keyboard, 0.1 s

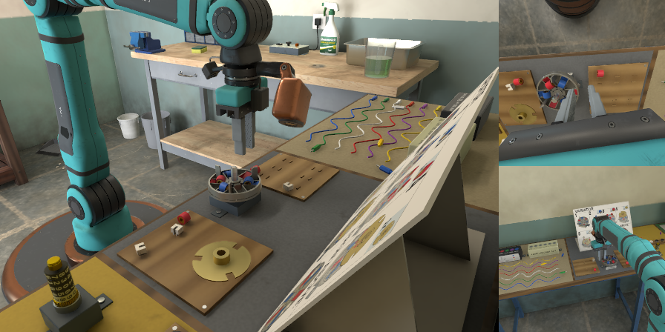R -17 277 639, 0 100 0, 49 0 87, 24. Camera 371, -1 45 89, 100 3 0

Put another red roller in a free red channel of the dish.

> d4 f11 w6 e2
